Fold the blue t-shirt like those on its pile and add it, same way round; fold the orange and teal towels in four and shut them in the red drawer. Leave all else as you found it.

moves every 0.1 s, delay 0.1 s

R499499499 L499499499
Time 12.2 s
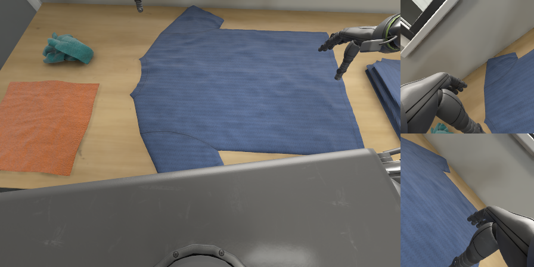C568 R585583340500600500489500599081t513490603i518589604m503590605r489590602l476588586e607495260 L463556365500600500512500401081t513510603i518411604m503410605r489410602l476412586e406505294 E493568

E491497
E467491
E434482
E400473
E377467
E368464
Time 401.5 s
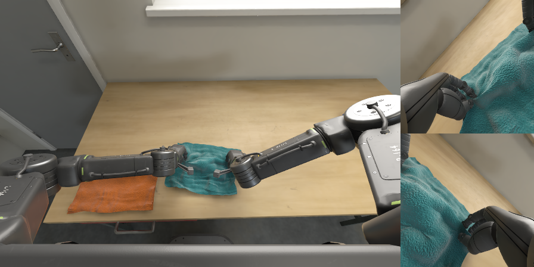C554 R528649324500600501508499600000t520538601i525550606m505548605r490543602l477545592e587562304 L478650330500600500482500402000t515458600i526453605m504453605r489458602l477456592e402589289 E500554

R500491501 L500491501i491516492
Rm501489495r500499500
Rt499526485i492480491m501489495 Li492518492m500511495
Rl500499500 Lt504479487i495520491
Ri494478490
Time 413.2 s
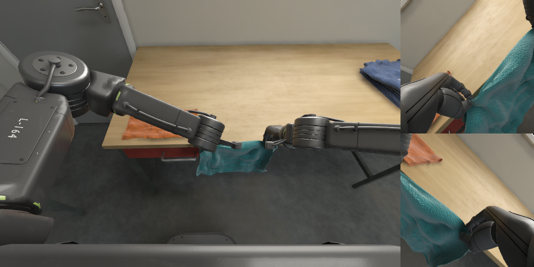C554 R556620327500600490495510599000t518540601i517552606m504545605r490540602l477542592e618545272 L506620328499599490494490401000t511457600i519451606m501453606r489460602l476458592e434547316 E500554

R518513517495500499500 L518513517495500499500
R512514524494500499500 L510515524494500500500
R507514527494500499500 L506515527494500500500
R504512530495500500500 L504513529494500500500
R503510530495500500500 L503510531494500500500
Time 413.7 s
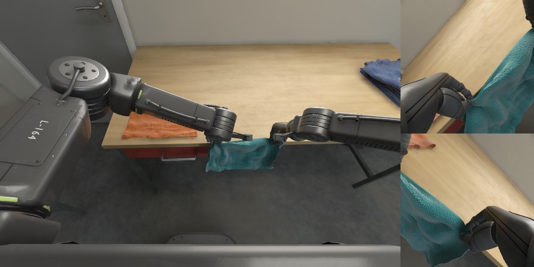C554 R564624334501599483496517598000t518540601i517552606m504545605r490540602l477542592e618546273 L514624334499599483494483402000t511457600i519450606m501453606r489460602l476458592e441550317 E500554

R502508532495500500500 L502508532495500500500e507506499
R501506532494500499500 L500506533495500500500e508505499
R499504533494500499500 L498505533495500500500e509505499
R498503533495500499500 L498504533495500500500
R498502533496501500500 L498503533495500500500
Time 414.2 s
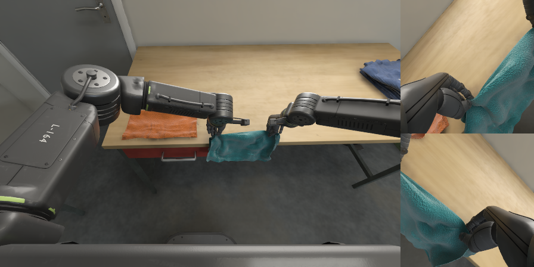C554 R565629346501597474496526597000t518540601i517552606m504545605r490540602l477542592e611546284 L515628347498597475494475403000t511457600i519450606m501453606r489460602l476458592e445554317 E500554

R499502533496500500500 L498502533496500500500
R499502532497500500500 L499502532497500500500
R499502532497500500500 L499503532498500499500
R499502532 L500502533498500499500
R499502532 L499502533e527517495
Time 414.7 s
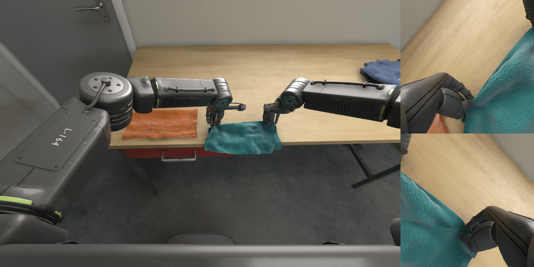C554 R565630359501595468496532595000t518540601i517552606m504545605r490540602l477542592e603548294 L515630360498595469494468405000t511457600i519450606m501453606r489460602l476458592e451557316 E500554

R499502533499500499500 L499501533499500500500e533519492
R499501532499500499500 L499502531e538519489
R499501527 L499502526499500500500
R499500521 L498502519
R499500512500500500500 L498501510
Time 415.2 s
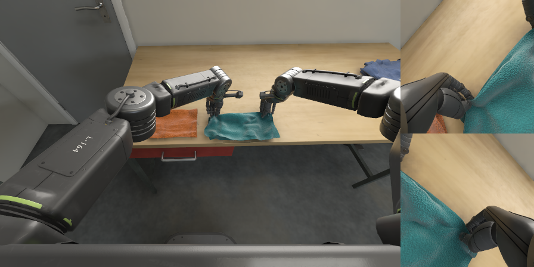C554 R566631372502594466496534594000t518540601i517552606m504545605r490540602l477542592e593551301 L516630373498594466493466406000t511457600i519450606m501453606r489460602l476458592e463563312 E500554

hold
hold
hold
L498499498
hold
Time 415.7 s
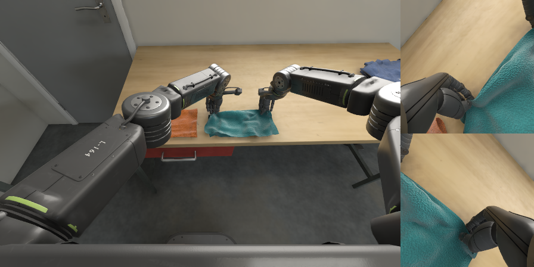C554 R565631376502594466496534594000t518540601i517552606m504545605r490540602l477542592e591553303 L515631376498594466493466406000t511457600i519450606m501453606r489460602l476458592e470564310 E500554

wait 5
R498498498
hold
hold
hold
R499499499t499524485i499476490l499500500 Lt506479487
Rt498512493i500486494m499499498r499507502l498507501 L498498498t504491494i498512494m502503497r500493501l499494501
R499498500t495490501i500502498m499511500r499518502l498517502 Lt502514503i499495499m502490500r499482502l498485501
Rt494475503i499513499m499518500r500521501l500523500 L499497498t501529504i499485499m502486499r500477501l500479500
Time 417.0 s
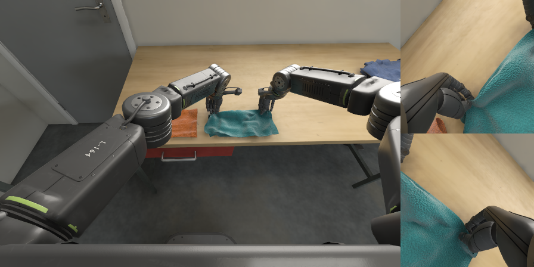C554 R565631376502594466496534594000t519540601i518552607m504546605r490541602l476543592e591553303 L515631377498594466494466406000t511457600i519450606m501453606r489459602l476457592e470564310 E500554

Rt494471504i500515500m500517500r500520500 Lt502533505i499484499m502487499r500484500
R500498500t497479502i500513500m500512500r501511498 L498497498500500501500t501522502m501488500r501493499l501490499
Rt499492500i500504500r500505499l501504499 Lt500508500i500495500m500493500r501495499l501494499
Rm500502500l501502500 L498497498t500501500i500499500l501496499
R499498499
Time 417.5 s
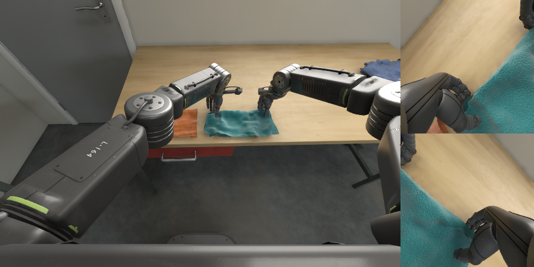C554 R565630376502594466496534594041t512512605i517566605m503566605r490566602l476566592e590553303 L515630377498594466494466406041t513488604i517434605m503435605r489437603l476435592e472564309 E500554

Li500501500
R499498500 L498498498
R499498500 Lm500501500
hold
L498498497
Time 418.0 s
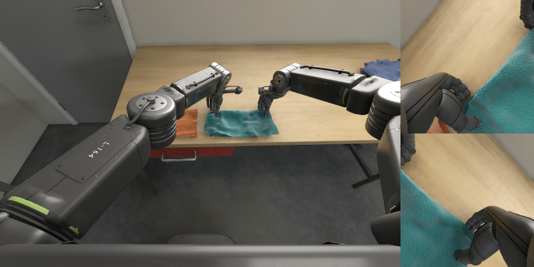C554 R565630376502594466496534594041t512512604i517566606m503566605r489566602l477568592e590553303 L515630377497594466494466406041t513487604i517434605m503434605r490434602l477432591e473564309 E500554

hold
hold
hold
hold
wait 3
Le503505498
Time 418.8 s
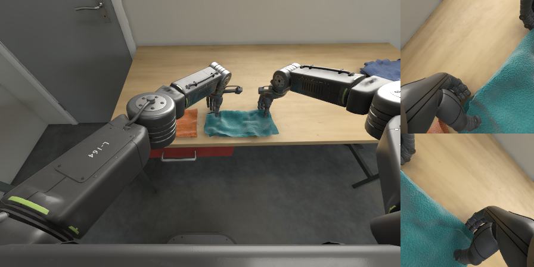C554 R565630377502594466496534594041t512512604i517566606m503566605r489566602l477568592e590553303 L515630377497594466494466406040t513487604i517435605m503435605r490434602l477432591e473564309 E500554

hold
Le504509496
L498499497
L498499497500499500500e504507495
Le505507496
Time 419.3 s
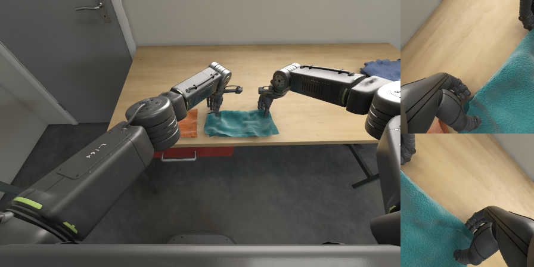C554 R565630377502594466496534594041t512512604i517566606m503566605r489566602l477568592e590553303 L516630377497594466494466406040t513487604i517435605m503435605r490434602l477432591e473566308 E500554

R499497499t500497500i500503500m500503500r500503500l500504500e497498502 L498497497
R499489499501501500500t500493500i500508500m500508500r500508500l500508500 L498489498502500500500
R499478499504501501500t500493500 L498478498505500500500
R499465498507500501500 L497465497508500499500
R499457498510499501500 L495459496512499499500
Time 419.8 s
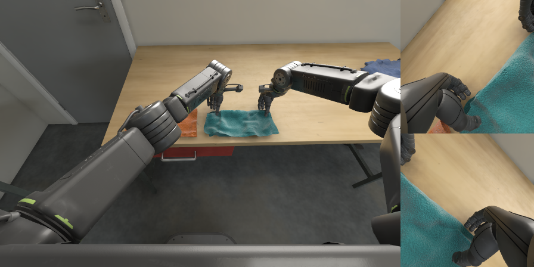C554 R565627377501594467497533594052t512507604i517572606m503572605r489572603l477575592e591550303 L515627377498594467494467406040t513487604i517435605m503435605r490434602l477432591e470569308 E500554

R498463498509495501500 L491465494516499499500e457516504
R498474498508492501500 L486477491519499499500e451517502
R497484499506489501500 L477488487521499499500e445520499
R497489499505488501500 L469493483521499499500e440521494
R496490498505488501500 L462495479521499499500e437520490
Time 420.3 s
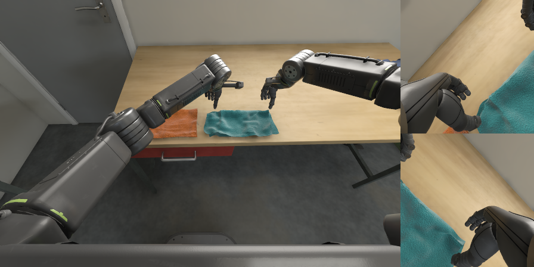C554 R565615377502598478489522597056t512505604i517573606m503574605r489574602l477575592e597544299 L512615377499599489496489401040t513487604i517435605m503435605r490434602l477432591e452577310 E500554

R496491498505488501500 L457495476521498499500e436517486
R496491497505488501500 L453496475521498499500
R496492498505488502500 L452497474521498499500
R496494498505488502500 L454499473521499499500
R495494498505487502500 L457499473521499500500
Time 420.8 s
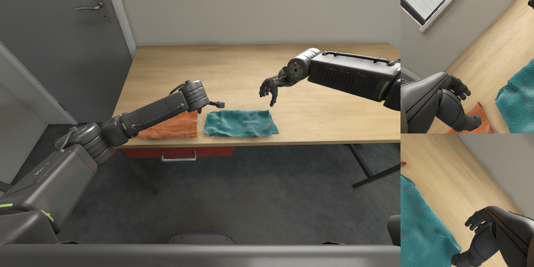C554 R564612377503599485473515595056t512505604i517573606m503574605r489574602l477575592e600544296 L495613369500598519498519402040t513487604i517435605m503435605r490434602l477432591e426584305 E500554

R494494498505486501500 L463500472519499500500
R494494498504484502500 L467501471515499500500
R493495498504482502500 L471504466511499500500
R492495499503480502500e499506501 L474507460507500500500e470512468
R491495499503479502500e497506503 L476510454505500500500e476524456
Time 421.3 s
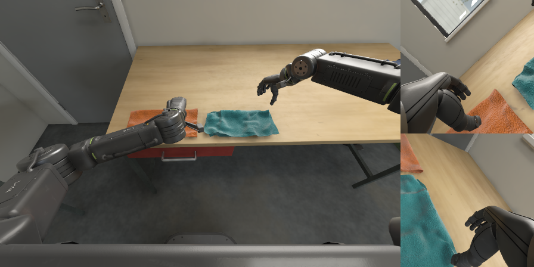C554 R562610377503600492454508588056t512505604i517573606m503574605r489574602l477575592e603546294 L481613359501591542500542409040t513487604i517435605m503435605r490434602l477432591e408589293 E500554

R490495499503479502500 L478512450504500500500e480530449
R489495498503478503500 L480514448504500500500e483529447
R489495498503478503500 L483516449504500501500e486525447
R489497498503478503500 L488517453504500500500e491523448
R489497499503478502500 L492519459503500500500e497522449
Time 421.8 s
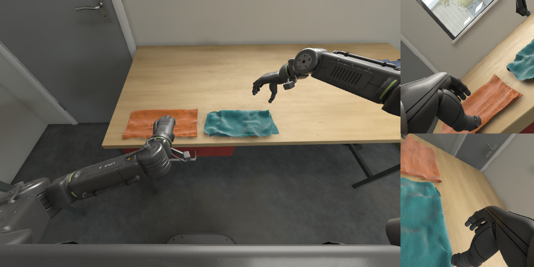C554 R558608377502600497430503571056t512505604i517573606m503574605r489574602l477575592e602549295 L472618341501587548500548412040t513487604i517435605m503435605r490434602l477432591e399599274 E500554

R489498499502478502500 L496519466503500500500e502520454
R488498499501478501500 L499520473e506519459
R489499499501478501500 L502522477e509517463
R488499499501478500500 L503525480501499500500e511516465
R489499499500478500500 L503527482e512514466
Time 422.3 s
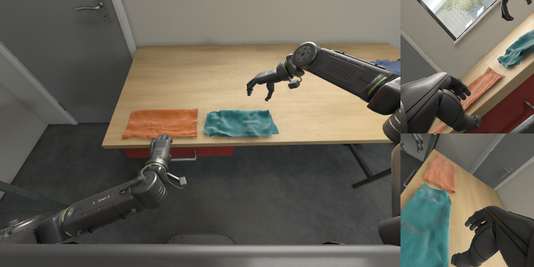C554 R554608377500600499412500547056t512505604i517573606m503574605r489574602l477575592e597552299 L470625327501586551500551414040t513487604i517435605m503435605r490434602l477432591e399607256 E500554

R489500499500478500500 L503529484501500500500e512512468
R488499499500478500500 L503531487501500500500
R488499499500479500500 L504532489
R490499499500482500500 L503528493
R492500499500486500500 L503522496
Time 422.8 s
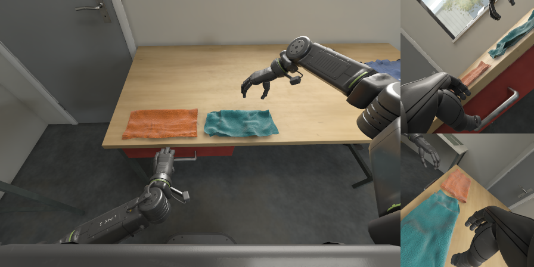C554 R550608377500600500402500518056t512505604i517573606m503574605r489574602l477575592e589554305 L472637322501585552500552415040t513487604i517435605m503435605r490434602l477432591e403612244 E500554

L502513498
R498499499500496500500 L501506498
hold
hold
hold
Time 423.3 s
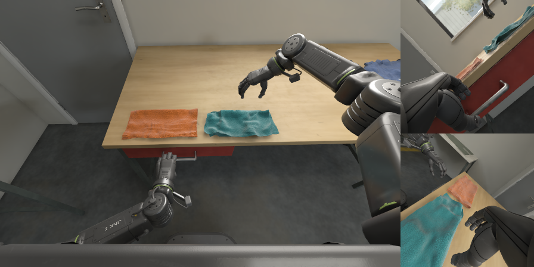C554 R548608377500600499400500505056t512505604i517573606m503574605r489574602l477575592e584555307 L472643321501585553500553415040t513487604i517435605m503435605r490434602l477432591e405613242 E500554

hold
hold
L499499500
R500500499
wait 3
L502501502501500500500t500496500i500503500m500503500r500503500l500503500
L505503505502500501500t500495500i500502500m500501500
L508507509503499501500t501483497i500508499m500504499
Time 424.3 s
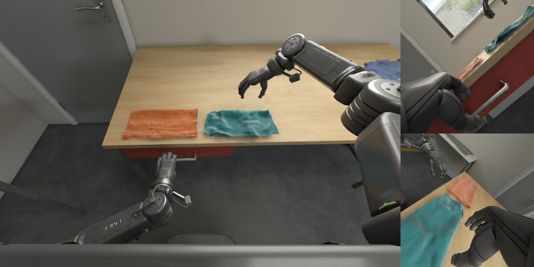C554 R548608378500600499400500505056t512505604i517573606m503574605r489574602l477575592e584555307 L472643321501585553500553415037t513486604i517436605m503436605r490435602l477434591e404613242 E500554

L510510512504499501500t500498500i500501500m500500501
L510513514504499500500t501488497i500507499m500504499
L508515515504499500500t499507502i500498501m500500501
L506516516t499506501
L504518515
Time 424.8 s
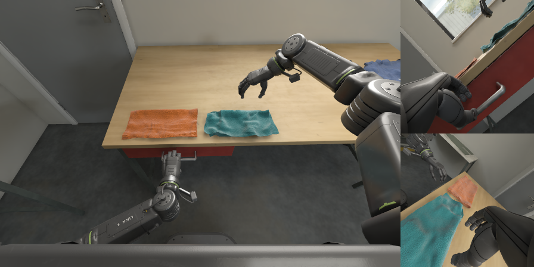C554 R548608378500600499400500505056t512505604i517573606m503574605r489574602l477575592e584555307 L476648327499582557501557418025t513478604i517441605m503439605r490437602l477435591e410615245 E500554

L502518514t500504500
L501519513
L500516511
L499513508e504500509
L499508504
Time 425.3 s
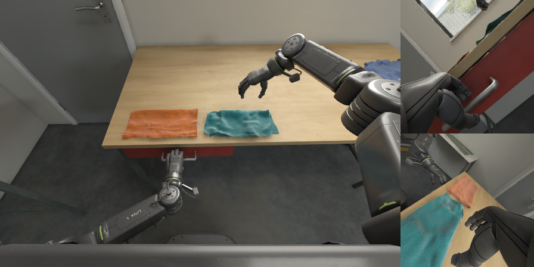C554 R548608378500600499400500505056t512505604i517573606m503574605r489574602l477575592e584555307 L477655333499582558501558418033t512484604i518438606m503438606r490437602l477435591e414617247 E500554

hold
hold
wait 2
Lt500495500i500506500m500506500r500505500l500506500
hold
Lt500495500i500506500m500506500r500505500l500506500
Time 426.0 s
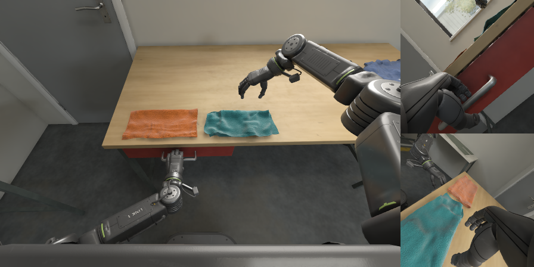C554 R548608378500600499400500505056t512505604i517573606m503574605r489574602l477575592e584555307 L477657333499582558501558418031t512483604i517439606m503439606r490438602l477437592e415617249 E500554

Lt500496500i500506500m500506500r500505500l500505500
Lt500496500i500506500m500506500r500505500l500505500
Lt500496500i500506500m500506500r500505500l500505500
Lt500496500i500506500m500506500r500506500l500505500
Lt500496500i500506500m500506500r500506500l500505500
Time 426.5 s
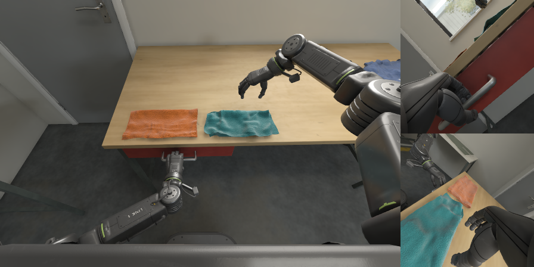C554 R548608378500600499400500505056t512505604i517573606m503574605r489574602l477575592e584555307 L477657333499582558501558418014t513476604i517449606m503449606r490446602l477446592e415617249 E500554

Lt500496500i500502499m500506499r500506500l500505500
L500500499t500495500m500501499r500501499l500505500
Lt500495500i500500499r500500499l500505500
Lt500495500l501500500
Lt500495500
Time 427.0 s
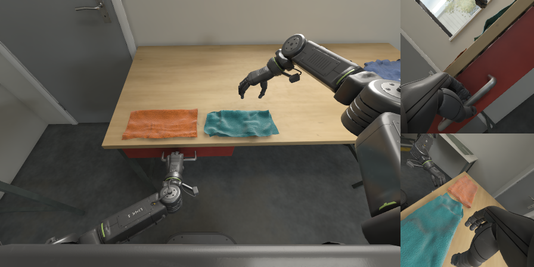C554 R548608377500600499400500505056t512505604i517573606m503574605r489574602l477575592e584555307 L477657334499582558501558418005t513470605i518451605m503452606r490450602l476452592e415617249 E500554

Lt501488495i500507497m501505498r500502499l501502499
Lt503476488i499515494m501509496r500504499
Lt505468480i499520491m501512494r501506498
Lm500510495
Lt504470482r501505498l501504499
hold
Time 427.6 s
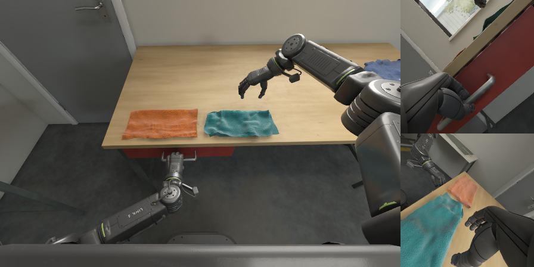C554 R548608377500600499400500505056t512505604i517573606m503574605r489574602l477575592e584555307 L477657333499582557500557418000t513465603i516454604m504456604r490452602l476451592e415617249 E500554

hold
L500497497t505470482l501503499
L500497493
L500497488
L500497481
R500498497 L501497473
L501496467
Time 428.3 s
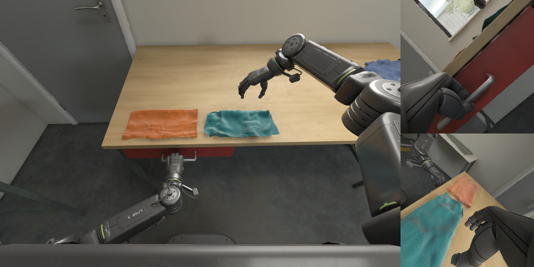C554 R548608377500600499400500505056t512505604i517573606m503574605r489574602l477575592e584555306 L477658331499582557500557418000t513463603i515453605m503455605r490451602l476449592e414617247 E500554

L501496465
L501496465
L501497465
L501497465
L501497465
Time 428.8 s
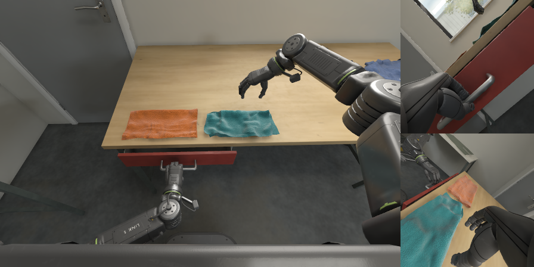C554 R548608377500600499400500505056t512505604i517573606m503574605r489574602l477575592e584555306 L477658321499582557500557418000t513463603i515452605m503455605r490450602l476449592e412617240 E500554

L501497465
L501497465
L501497465
L501497464
L501497465
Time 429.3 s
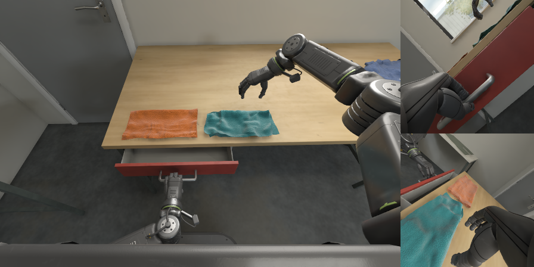C554 R548608377500600499400500505056t512505604i517573606m503574605r489574602l477575592e584555306 L477658310499582557500557418000t513463603i515452605m503455605r490450602l476449592e411616233 E500554

L501497465
L501497465
L501497465
L501497464
L501497465
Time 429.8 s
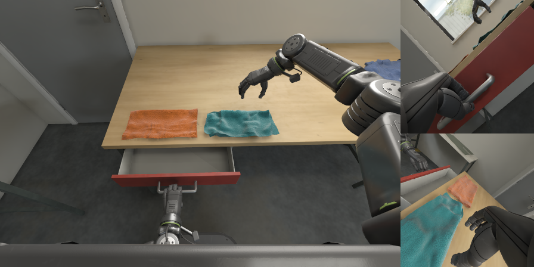C554 R548608377500600499400500505056t512505604i517573606m503574605r489574602l477575592e584555306 L477658299499582557500557418000t513463603i515452605m503455605r490450602l476449592e410614227 E500554

L501497469
L500497474
L500497481
hold
hold
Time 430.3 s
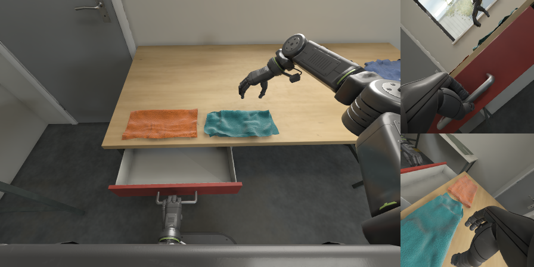C554 R548608377500600499400500505056t512505604i517573606m503574605r489574602l477575592e584555306 L477658290499582558500558418000t513463603i515453605m503455605r490450602l476449592e409613222 E500554

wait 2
L500497492
L500497490
L500497487e502498489
L500497486e502498487
L500497485e502497487
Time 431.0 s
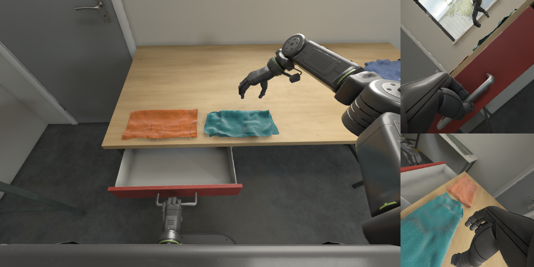C554 R548608377500600499400500505056t512505604i517573606m503574605r489574602l477575592e584555306 L477658288499582557500557418000t513463603i515452605m503455605r490450602l476449592e409612221 E500554

L500497485e501497489
L500497486e501497490
L500497486e501497490
L500497485e501497489
L500497485e501497489
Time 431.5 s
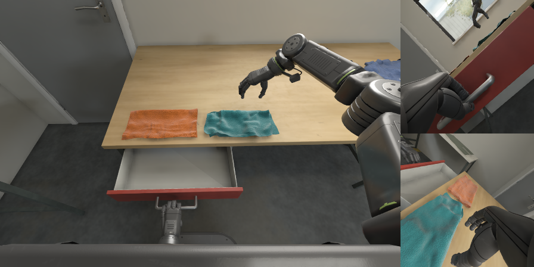C554 R548608377500600499400500505056t512505604i517573606m503574605r489574602l477575592e584555306 L477658285499582557500557418000t513463603i515452605m503455605r490450602l476449592e409611217 E500554

L500497486e501497490
L500497486e501496490
L500497486e501496490
L500497485e501496490
L500497485e501496490
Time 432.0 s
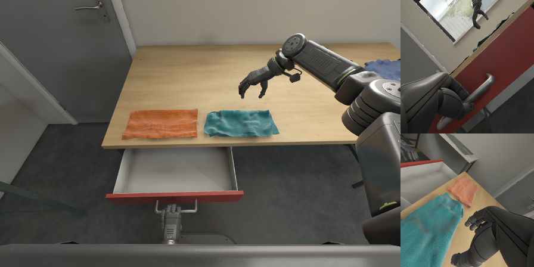C554 R548608377500600499400500505056t512505604i517573606m503574605r489574602l477575592e584555306 L477658282499582558500558418000t513463603i515452605m503455605r490450602l476449592e410611214 E500554

L501497485e501496490
L500497486e501497490
L500497485e501497491
L500497485
L501497485
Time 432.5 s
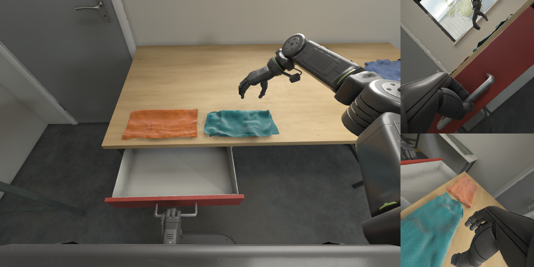C554 R548608377500600499400500505056t512505604i517573606m503574605r489574602l477575592e584555306 L478657279499582557500557418000t513463603i515452605m503455605r490450602l476449592e410609211 E500554

L500497486
L500497485
L500497485
L501497485
L501497485e502495490
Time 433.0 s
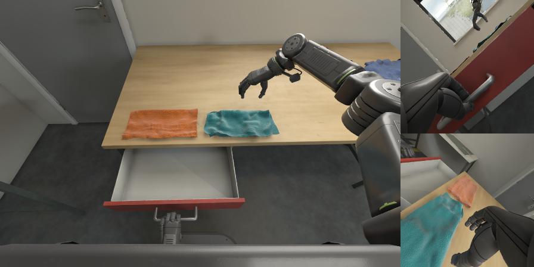C554 R548608377500600499400500505056t512505604i517573606m503574605r489574602l477575592e584555306 L478657276499582557500557418000t513463603i515452605m503455605r490450602l476449592e410609209 E500554

L501497486e502495489
L500497485e502495489
L500497485e501495490
L500497485e501495490
L501497486e502495490
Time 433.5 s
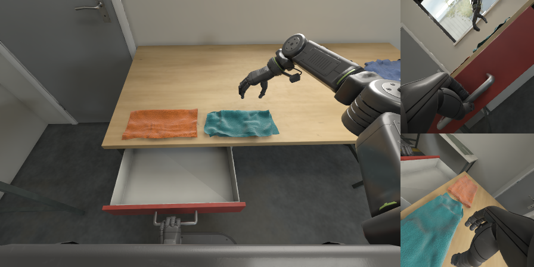C554 R548608377500600499400500505056t512505604i517573606m503574605r489574602l477575592e584555306 L478658273499582557500557418000t513463603i515452605m503455605r490450602l476449592e411607206 E500554

L501497485
L500497485
L500497486
hold
hold
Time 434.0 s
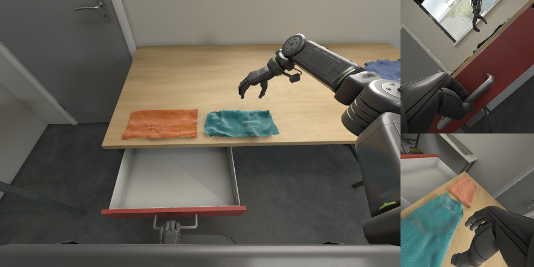C554 R548608377500600499400500505056t512505604i517573606m503574605r489574602l477575592e584555307 L478658270499582558500558418000t513463603i515452605m503455605r490450602l476449592e411606204 E500554

hold
hold
L500499499500500500500
hold
L500499498
hold
